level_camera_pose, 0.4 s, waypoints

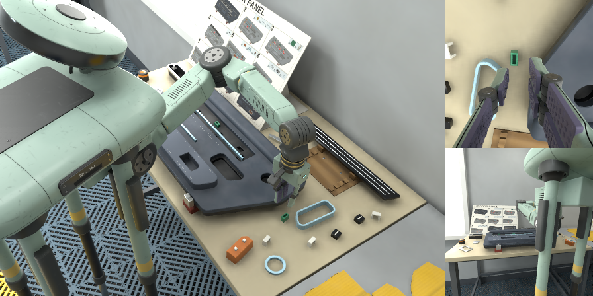R 180 992 837, -1 100 1, -70 -1 72, 24. Base. Camera 1903, 0 69 72, 100 0 0
R545748459499600501430499572024 B500500500

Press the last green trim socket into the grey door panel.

R546757458500600501432499574024
